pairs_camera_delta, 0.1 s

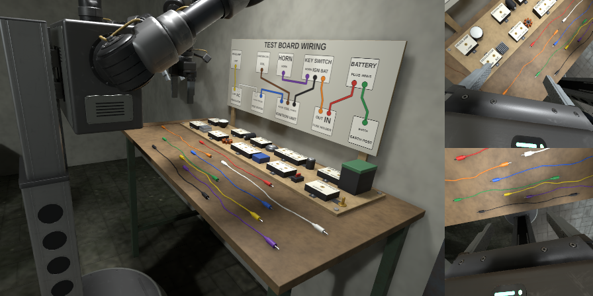R -139 -176 971, -7 94 33, 56 31 -77, 110. L -227 -337 1354, 42 91 7, -44 27 -86, 110. Base. Camera 415, 6 -94 -33

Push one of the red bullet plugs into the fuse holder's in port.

R: position x=+0 y=+0 z=+0 | L: position x=-1 y=+0 z=+0 rotation rx=+0.0 ry=+0.0 rz=-0.1 | base forward=+1 left=+0 turn_left=-5.6
